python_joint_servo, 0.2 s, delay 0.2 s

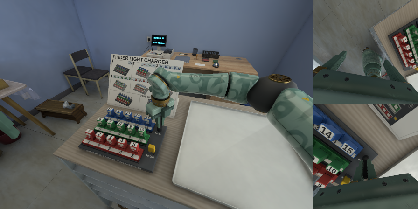R joints 101 18 -96 84 -120 102 3, 534 -64 71, 0 0 -100, 51 -86 0, 10. L joints -10 108 37 119 153 -119 99, 380 377 231, 0 0 -100, 34 -94 0, 110. Torso joints 282. Base. Head -7 39. Camera 174 -9 469, 78 -9 -62, -11 -99 0
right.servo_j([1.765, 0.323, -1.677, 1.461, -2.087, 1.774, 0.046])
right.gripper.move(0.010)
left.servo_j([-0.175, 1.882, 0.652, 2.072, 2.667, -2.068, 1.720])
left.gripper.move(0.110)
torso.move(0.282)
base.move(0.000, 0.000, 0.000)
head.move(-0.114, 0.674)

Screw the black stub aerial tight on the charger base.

right.servo_j([1.678, 0.331, -1.548, 1.466, -2.232, 1.893, 0.944])
right.gripper.move(0.000)
left.servo_j([-0.170, 1.882, 0.652, 2.073, 2.672, -2.072, 1.724])
torso.move(0.281)
